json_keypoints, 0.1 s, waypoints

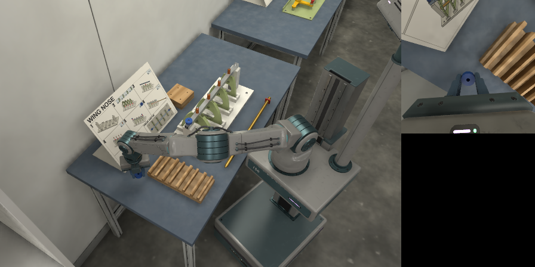R 542 -384 65, 0 -1 -100, -88 48 0, 30. Base. Camera 829 341 1255, -41 -47 -78, -75 66 0
{"arm": {"points": [542.3, -382.6, 185.2, 564.0, -395.7, 65.3, 520.2, -371.5, 65.1]}, "base": [0.0, 0.0, 0.000]}

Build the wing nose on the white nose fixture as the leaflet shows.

{"arm": {"points": [521.2, -384.0, 213.6, 539.2, -393.1, 93.6, 502.5, -376.4, 93.6]}}
